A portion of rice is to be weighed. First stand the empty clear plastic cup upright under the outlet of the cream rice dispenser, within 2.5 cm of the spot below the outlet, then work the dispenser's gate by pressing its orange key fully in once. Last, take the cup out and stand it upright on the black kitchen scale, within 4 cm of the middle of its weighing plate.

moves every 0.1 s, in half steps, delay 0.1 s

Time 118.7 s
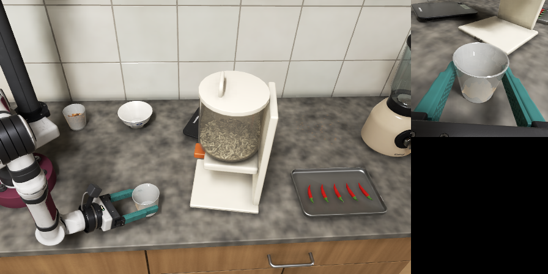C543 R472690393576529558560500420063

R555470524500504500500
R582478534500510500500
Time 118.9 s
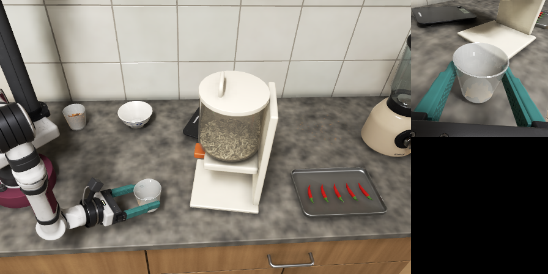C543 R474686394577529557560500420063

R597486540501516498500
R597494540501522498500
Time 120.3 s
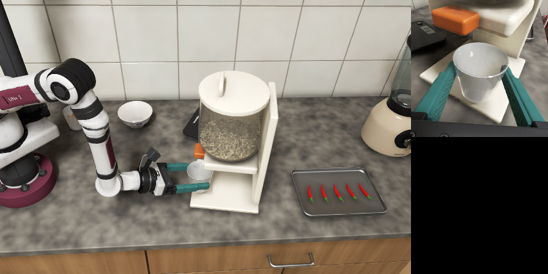C543 R509683408589529536538500407063

R572512526500516500500
R552520517500512500500
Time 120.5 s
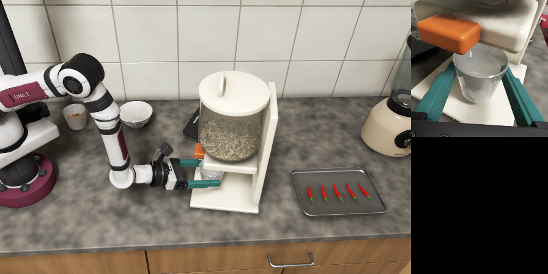C543 R517684411591529530532500405063

R529526509
R513520505500504500500
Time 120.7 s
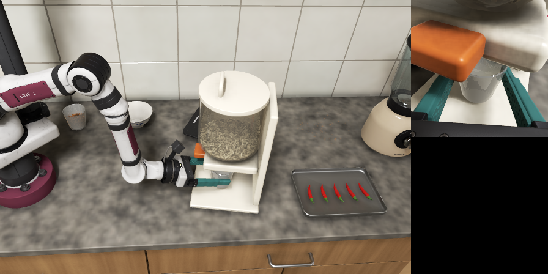C543 R523686413592529526528500404063

R504512502500502500517
hold
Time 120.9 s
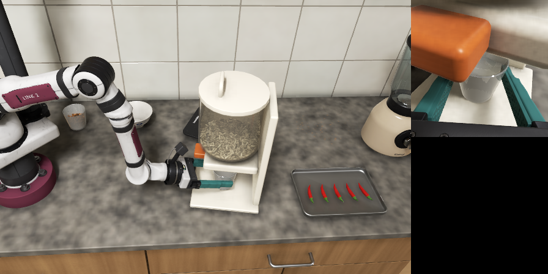C543 R525688414592529525526500404063

hold
hold
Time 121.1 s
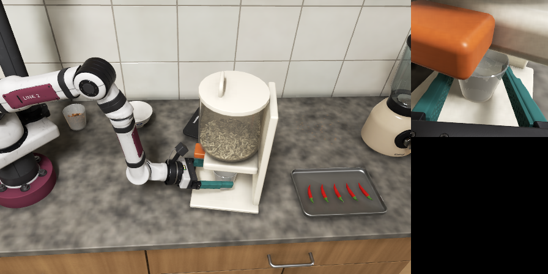C543 R525689414592529525526500403073

hold
hold
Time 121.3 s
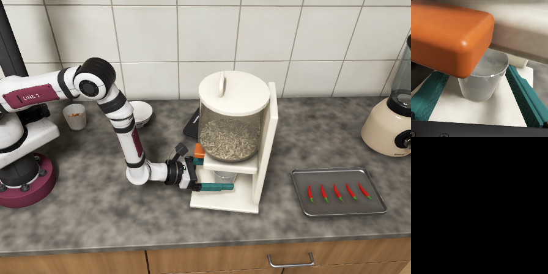C543 R525689414592529525526500403080

R484498496
R465496490
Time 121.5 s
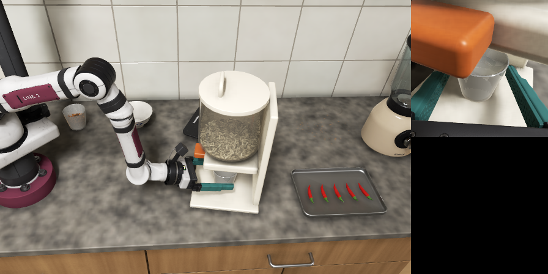C543 R524689414592529525526500403080

R441492483
R424488481500500500460
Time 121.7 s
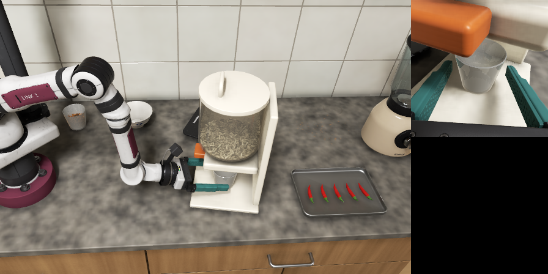C543 R520688412592530525526500403080

R415480485499500506460
R419468494496502511460
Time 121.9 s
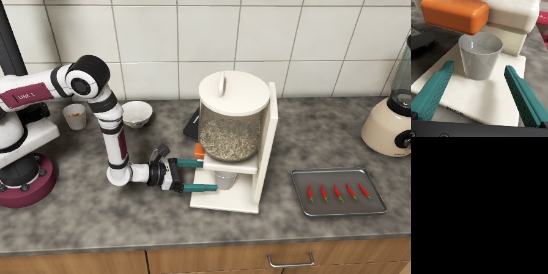C543 R511687410592530524526500403069

R429452509494504519460
R439438524494506527460
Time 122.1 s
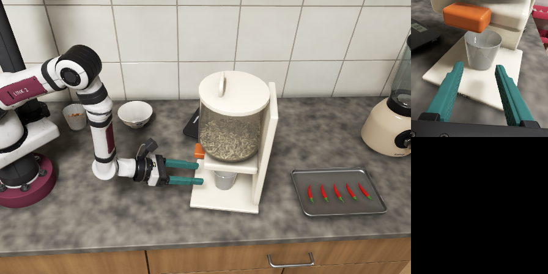C543 R503683410591535523524500403040

R456436530493506528467
R474442531495504525500
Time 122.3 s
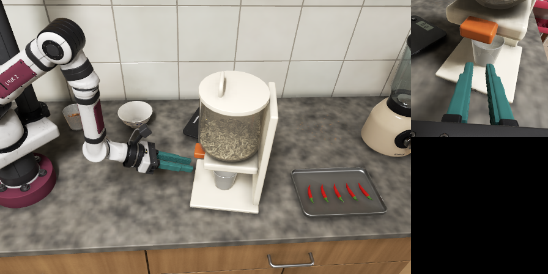C543 R497676413587545520522500402011

R487454527497504519500
R494468519498502512500
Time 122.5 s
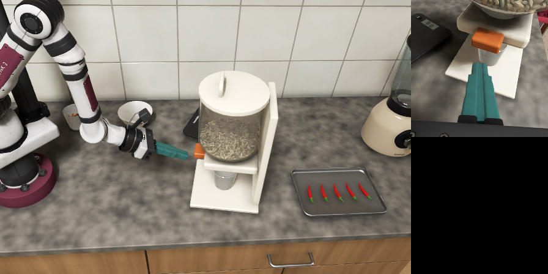C543 R495671416584552517520500402000

R499482511498500508500
R500494504
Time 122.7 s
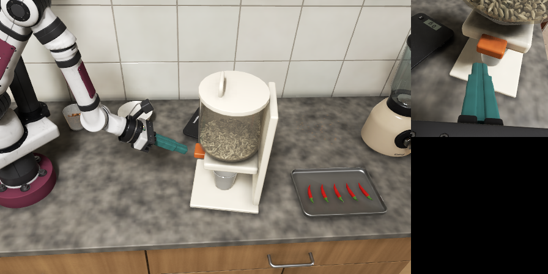C543 R494668417582555516520500402000

hold
hold
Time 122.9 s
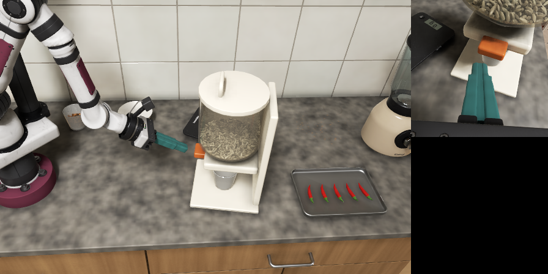C543 R494668418581556516520500402000

R517500498
R531500497
R536500497
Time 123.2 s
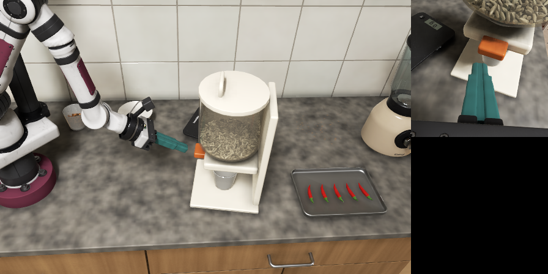C543 R495668418581556516520500402000

R536498497
R533498498
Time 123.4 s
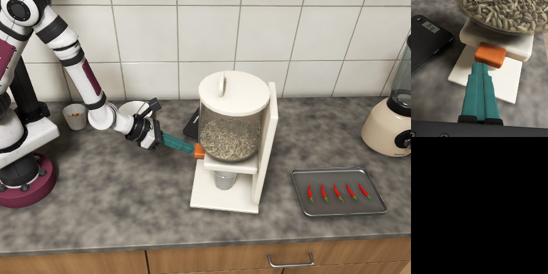C543 R499668417581556516520500402000

R530498499
R520498497
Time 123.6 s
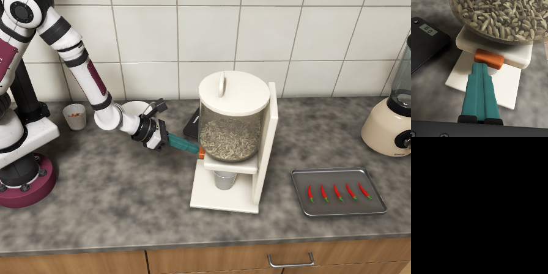C543 R503668417581557516520500402000

hold
hold
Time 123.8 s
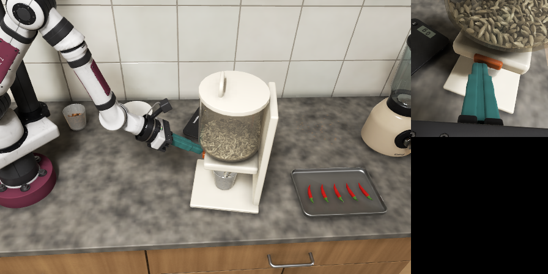C543 R505668417581557516520500402000

hold
hold
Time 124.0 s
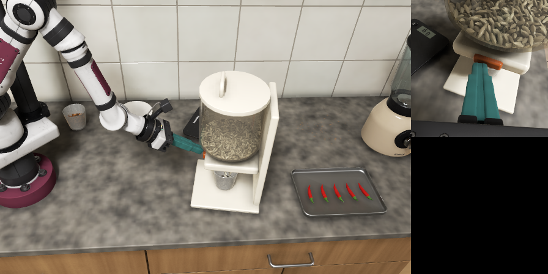C543 R505668417581557516520500402000

R500500500
R486500501
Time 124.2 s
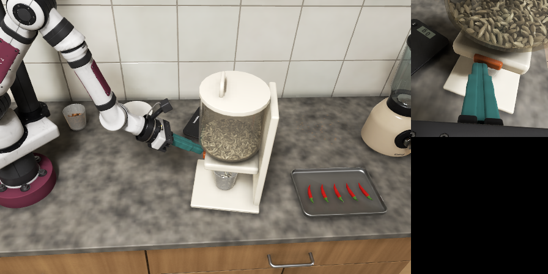C543 R505668417581557516520500402000

R469500503501502498540
R457502504501500498540
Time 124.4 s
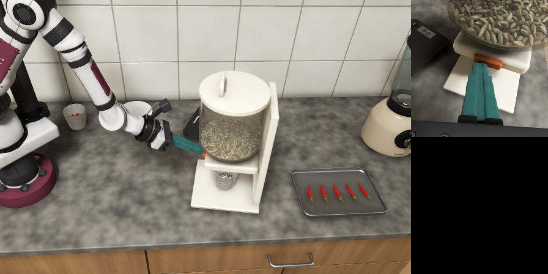C543 R504668417581556516520500402000

R455508503500500496540
R470522497502500492540
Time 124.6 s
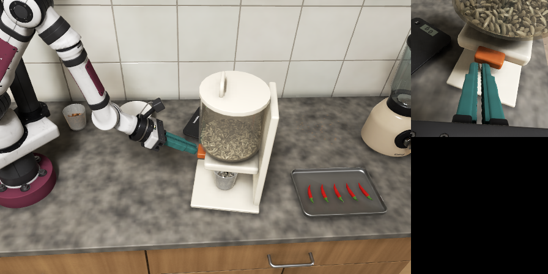C543 R499668417582555516519500402012

R490534492502502488540
R513548484504504480539
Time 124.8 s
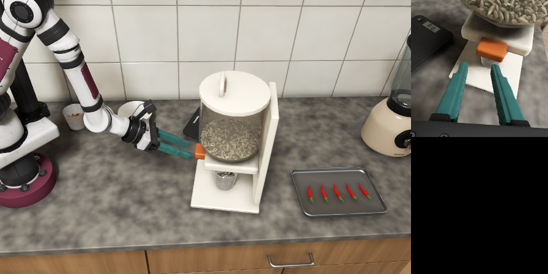C543 R496669417583553516519500402041

R529556480506506473500
R537556479504506472500
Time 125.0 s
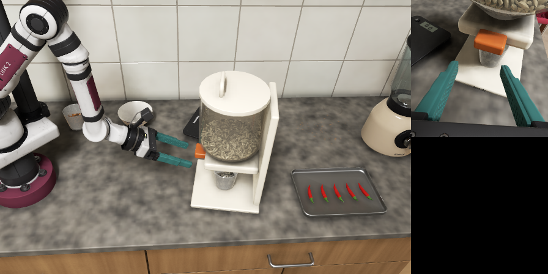C543 R497674416587547516518500402070

R540548481502508476500
R533536486502506483500
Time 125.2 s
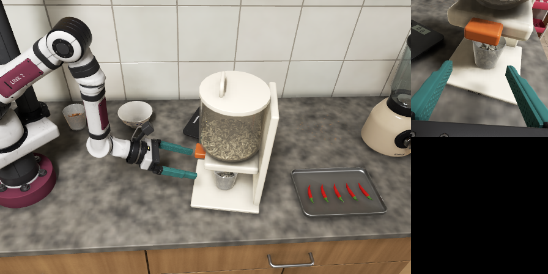C543 R501680414591538515516500401080

R524524490502504488500
R512512495
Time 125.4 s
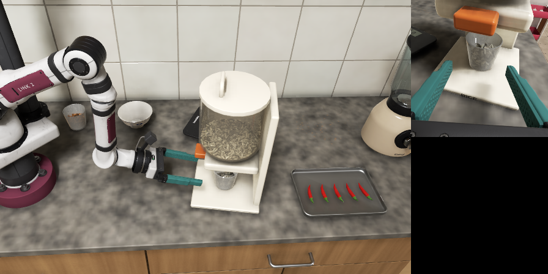C543 R505684412594532513514500401080

hold
hold
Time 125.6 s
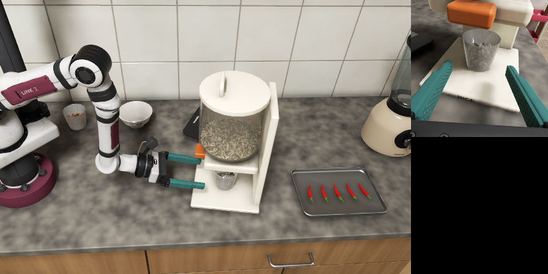C543 R506686411595529513513500401080

hold
R512502502
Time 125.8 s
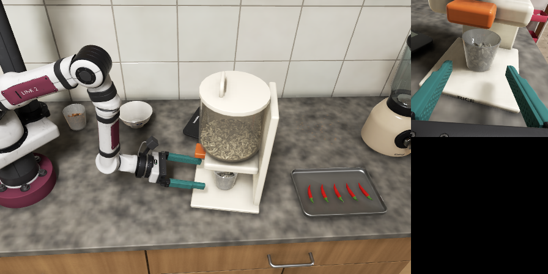C543 R506686411595529512513500401080

R529504505
R549508506
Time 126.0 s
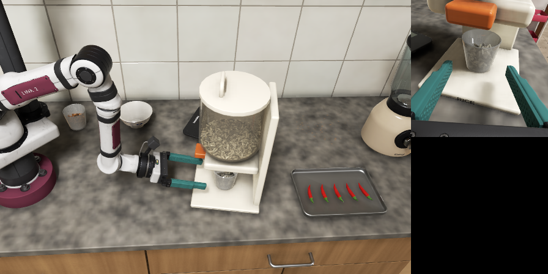C543 R508686412595529512513500401080

R561510506
R559510505
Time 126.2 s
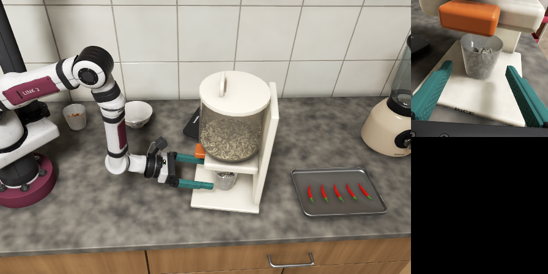C543 R514687412595529512513500401080

R552508506
R540506506500502500500
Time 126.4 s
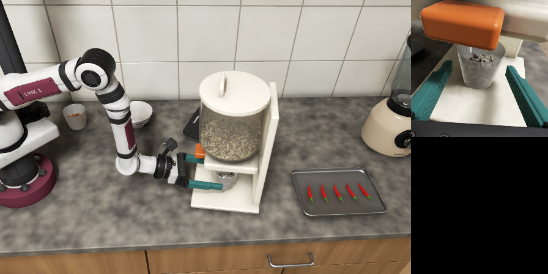C543 R520688413595529512513500401080

R529502505500502500482
R517500502
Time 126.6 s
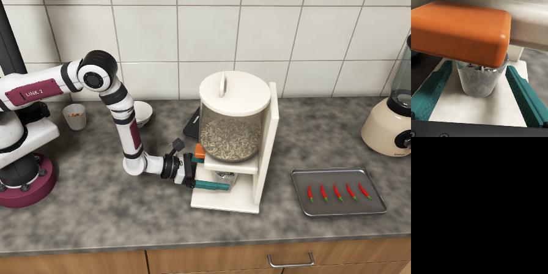C543 R524688414595529512512500401080

R509500500
hold
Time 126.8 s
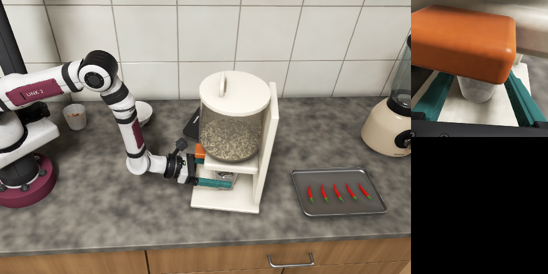C543 R525688414595529512512500401065

R500502500500500500495
hold
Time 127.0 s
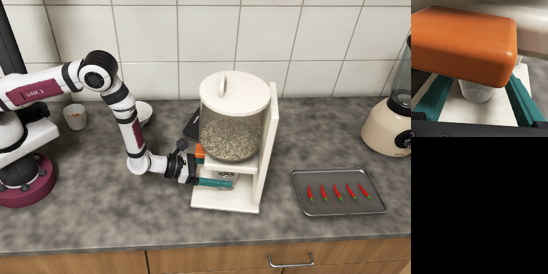C543 R525688414595529512512500401065

hold
hold
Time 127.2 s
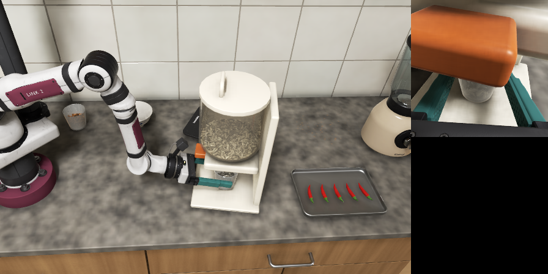C543 R525688414595529512512500401064

hold
R491492500
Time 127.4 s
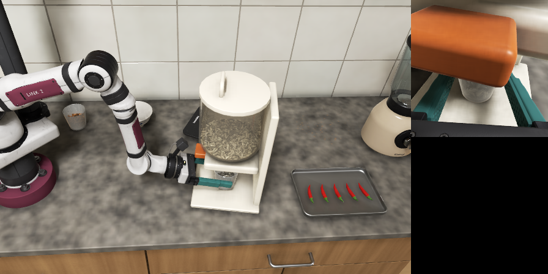C543 R525688414595529512512500401064

R482482504
R474478518500498500500
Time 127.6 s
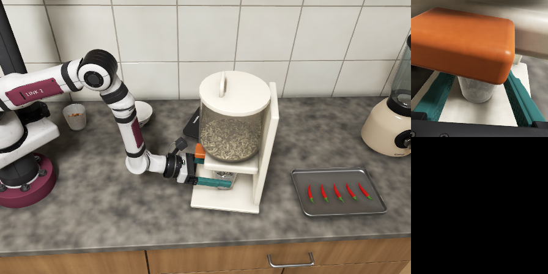C543 R524687414595529512512500401064

R469484535500496500500
R464490558500492500500
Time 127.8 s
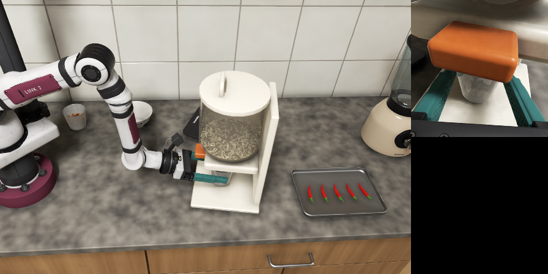C543 R521685416595530512513500401064

R463492575500486500500
R473492595501478498500
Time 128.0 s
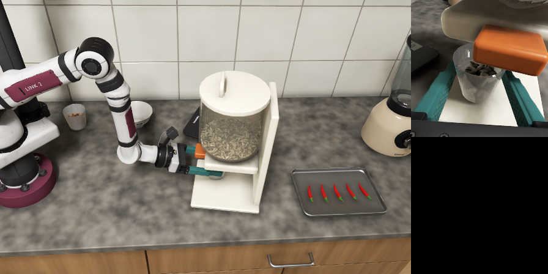C543 R517684422594530515516500401064

R485494606501474498500
R499496609500468500500
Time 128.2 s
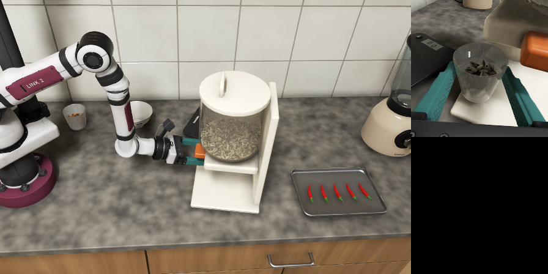C543 R515683432593529523524500403064

R509496608500466500500
R513494605500466500500
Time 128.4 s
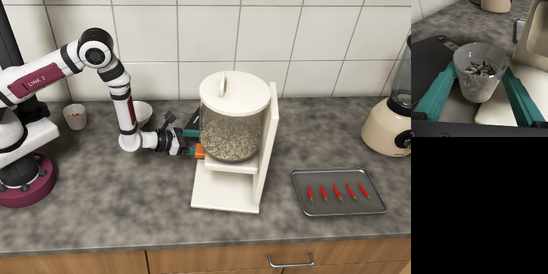C543 R515683444590529532534500406064

R512494598500470500500
R509494587500476500500
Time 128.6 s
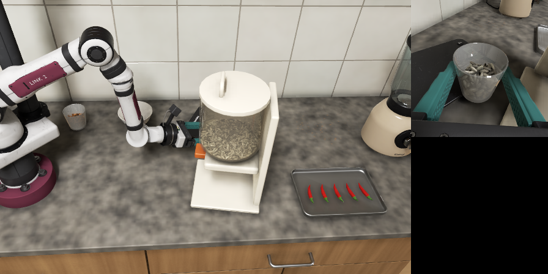C543 R517683454586529542544500410064

R508496573500482500500
R504496555500486500500
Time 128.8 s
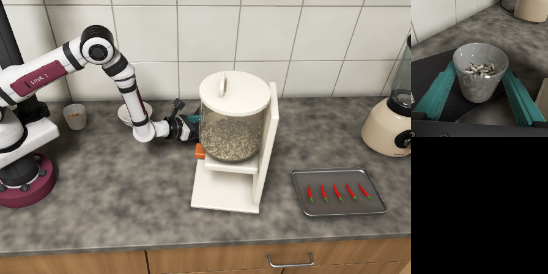C543 R518682463582529548551500414064

R503496540
R502498522
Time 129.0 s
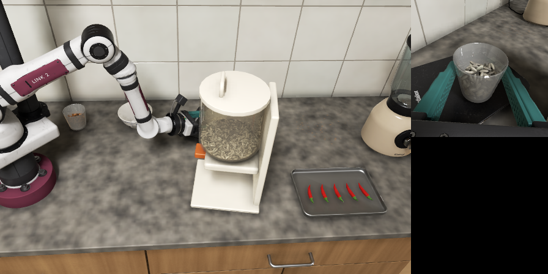C543 R518682468580529552554500416064

R501500507
hold
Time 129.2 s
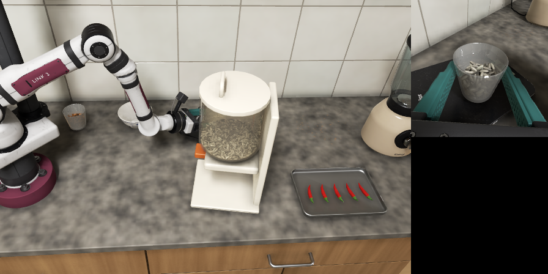C543 R518682470580529552555500416064

hold
hold
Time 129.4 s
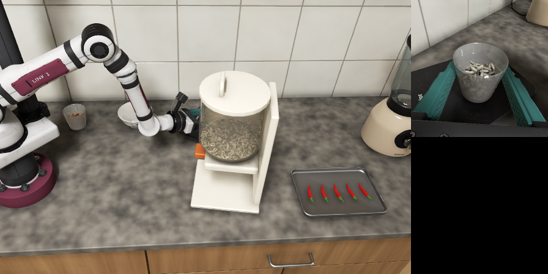C543 R518682470580529552555500416064

R499502511500498500500
R499506522
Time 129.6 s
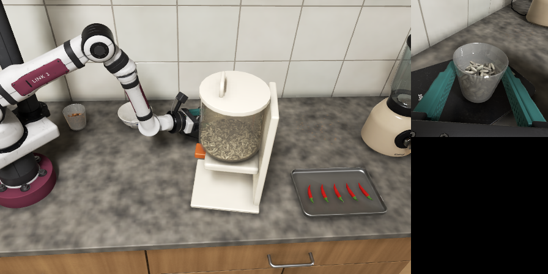C543 R518682470580529552555500416064

R498510533
R499514536
